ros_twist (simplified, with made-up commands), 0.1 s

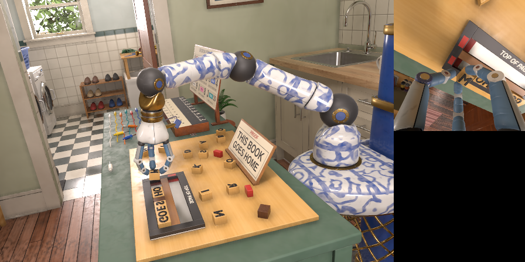R 640 24 74, 13 -4 -99, -5 100 -5, 25, tips 0 -16 144, 22 9 146, -20 8 146. Base. Camera 645 862 480, -16 -92 -35, -97 21 -11

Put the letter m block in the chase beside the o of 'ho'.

twist: {linear: {x: 0.013, y: 0.022, z: -0.047}, angular: {x: 0.01, y: -0.06, z: 0.21}}
gripper: {position: 0.010}
thumb: {thumb_x: 0.000, thumb_y: 0.000, thumb_z: 0.000}
index: {index_x: 0.000, index_y: 0.000, index_z: 0.000}
middle: {middle_x: 0.000, middle_y: 0.000, middle_z: 0.000}
cmd_vel: {linear: {x: 0.000, y: 0.000}, angular: {z: 0.00}}
